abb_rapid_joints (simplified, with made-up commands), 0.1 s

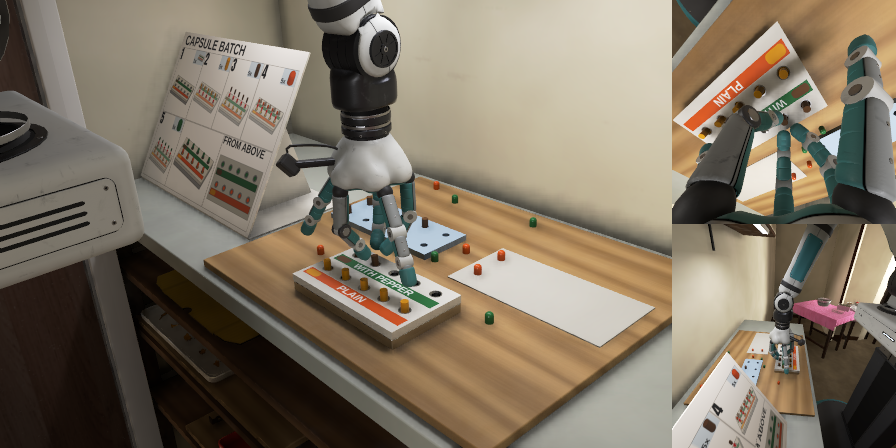R joints -2 36 121 0 22 1, 491 14 64, 0 0 -100, 100 0 0, 15, tips 0 -15 146, 99 -32 140, 10 13 147, -9 12 147, -99 -33 140. Torso joints 807. Base. Camera 2 -589 451, 53 74 -41, 79 -61 -8
MoveAbsJ [-1.7,36.3,121.4,0.2,22.2,1.3], v10, fine, tool0;
g_MoveTo 14.8;
Set_thumb [0.0,-15.3,146.5];
Set_index [99.4,-32.3,140.2];
Set_middle [9.7,12.9,146.5];
Set_ring [-9.0,11.9,146.7];
Set_little [-99.4,-32.6,140.0];
Set_torso [806.8];
Set_base [0.0,0.0,0.0];

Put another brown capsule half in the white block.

MoveAbsJ [-2.0,35.0,120.5,0.2,24.5,1.7], v100, fine, tool0;
g_MoveTo 17.6;
Set_thumb [0.0,-16.5,146.5];
Set_index [110.4,-36.3,131.2];
Set_middle [9.6,13.3,146.6];
Set_ring [-10.1,13.9,147.0];
Set_little [-109.4,-35.6,132.0];
Set_base [0.1,-0.1,0.0];
